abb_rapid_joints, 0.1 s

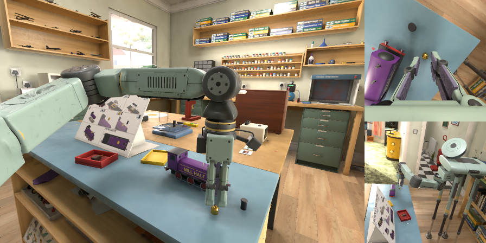R joints -38 107 81 117 71 89 -16, 613 -167 50, 0 0 -100, -90 -44 0, 27. Torso joints 536. Base. Camera 258 -315 294, 80 56 -20, 57 -82 2
MoveAbsJ [-38.0,107.4,81.5,116.8,70.8,89.3,-15.9], vmax, fine, tool0;
g_MoveTo 26.5;
Set_torso [535.9];
Set_base [0.0,0.0,0.0];

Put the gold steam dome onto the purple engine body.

MoveAbsJ [-37.9,107.0,81.9,117.0,71.3,89.0,-15.5], vmax, fine, tool0;
